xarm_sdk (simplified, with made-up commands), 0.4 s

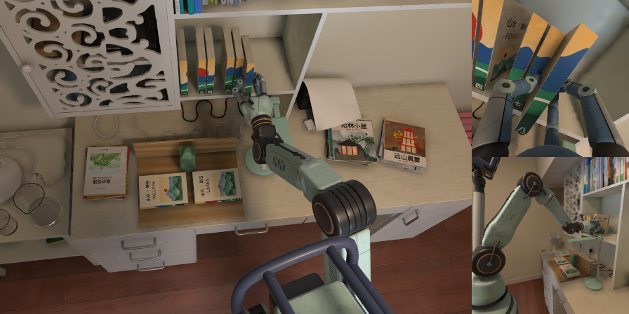R 692 -25 436, 98 -18 0, -18 -98 1, 14, tips 0 -22 146, 5 10 142, -5 10 142. Base. Camera 33 375 1457, 38 -23 -90, -37 -92 8
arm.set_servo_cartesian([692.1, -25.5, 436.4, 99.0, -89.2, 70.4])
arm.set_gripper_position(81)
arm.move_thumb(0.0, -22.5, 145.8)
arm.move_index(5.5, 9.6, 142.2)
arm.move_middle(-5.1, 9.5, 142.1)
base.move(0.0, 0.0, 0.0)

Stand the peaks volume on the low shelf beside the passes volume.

arm.set_servo_cartesian([691.9, -26.1, 426.2, 103.8, -89.2, 66.6])
arm.set_gripper_position(85)
arm.move_thumb(0.0, -24.6, 145.9)
arm.move_index(7.2, 10.5, 142.2)
arm.move_middle(-7.3, 10.3, 142.3)
base.move(0.0, 0.3, 0.0)
